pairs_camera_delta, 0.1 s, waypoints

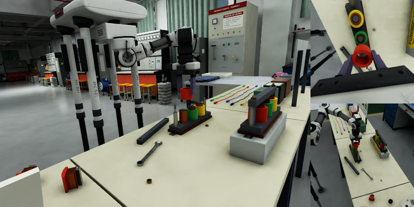R 137 -55 777, 7 97 25, 72 12 -69, 53. Base. Camera 312, -7 -97 -25

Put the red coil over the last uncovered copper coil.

position x=-18 y=+23 z=-18 rotation rx=+0.2 ry=+0.0 rz=+0.1 grip=-10 | base forward=+0 left=+0 turn_left=+0.0
